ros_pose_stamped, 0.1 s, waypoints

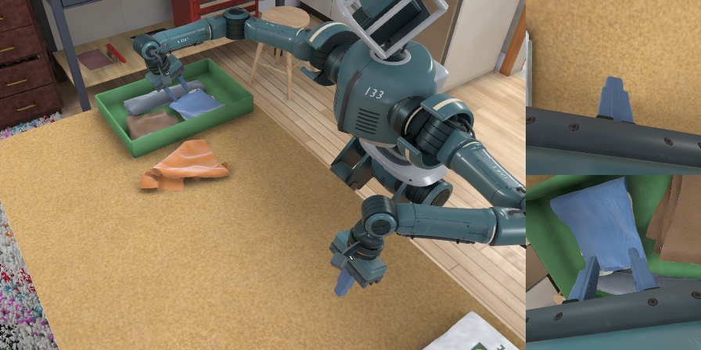R 417 -496 98, -41 -3 -91, 91 7 -41, 40. L 428 372 119, 27 -1 -96, 0 -100 1, 0. Base. Camera 871 787 999, -37 -62 -69, -86 51 1
right_pose: {position: {x: 0.4171, y: -0.4955, z: 0.0981}, orientation: {x: -0.666, y: -0.716, z: 0.152, w: 0.144}}
right_gripper: {position: 0.0401}
left_pose: {position: {x: 0.4282, y: 0.3718, z: 0.1186}, orientation: {x: 0.991, y: -0.001, z: 0.135, w: 0.005}}
left_gripper: {position: 0.0000}
base: {forward: 0.0000, left: 0.0000, turn_left: 0.000}

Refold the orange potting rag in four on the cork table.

right_pose: {position: {x: 0.4238, y: -0.4884, z: 0.1196}, orientation: {x: -0.665, y: -0.716, z: 0.154, w: 0.145}}
right_gripper: {position: 0.0393}
left_pose: {position: {x: 0.4280, y: 0.3718, z: 0.1189}, orientation: {x: 0.991, y: 0.004, z: 0.135, w: 0.005}}
left_gripper: {position: 0.0030}
base: {forward: -0.0004, left: 0.0000, turn_left: 0.000}
